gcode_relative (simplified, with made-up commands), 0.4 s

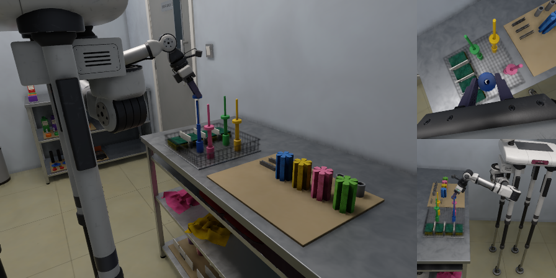R 608 263 264, 44 -11 -89, -26 -97 -1, 38. Base. Camera 66 -739 471, 47 81 -33, 85 -52 -5

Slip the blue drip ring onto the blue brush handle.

G91 G1 X-1.5 Y0.3 Z-13.0 A-0.2 B0.2 C0.0 S26.6
